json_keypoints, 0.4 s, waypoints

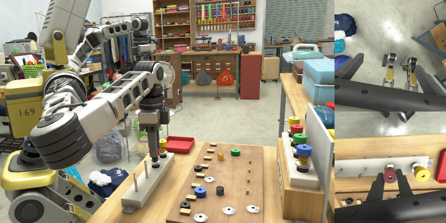R 249 -354 73, 0 0 -100, 51 86 0, 27. L 404 199 212, 0 0 -100, 0 -100 0, 110. Base. Camera 32 -1014 377, 35 89 -27, 92 -38 -6
{"right": {"points": [248.6, -353.6, 192.9, 237.0, -374.1, 72.9, 260.7, -333.6, 72.9]}, "left": {"points": [404.1, 199.1, 331.7, 404.0, 134.0, 211.8, 403.9, 264.0, 211.6]}, "base": [0.0, 0.0, 0.000]}

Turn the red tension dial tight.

{"right": {"points": [247.5, -353.0, 193.9, 237.5, -354.7, 73.9, 257.5, -352.0, 73.9]}, "left": {"points": [403.7, 199.1, 332.0, 403.7, 134.0, 212.1, 403.6, 264.0, 211.9]}, "base": [0.0, 0.1, 0.000]}
